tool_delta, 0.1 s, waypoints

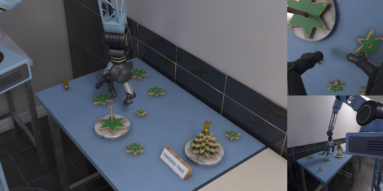R -100 907 1287, 0 100 -1, -62 1 78, 57, tips 0 -42 166, 30 122 159, 0 39 168, -30 122 159. Camera 971, 0 57 82, 100 1 0

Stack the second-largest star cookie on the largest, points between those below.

R395578498500499493501t500500500i500501498m500499500r500501498
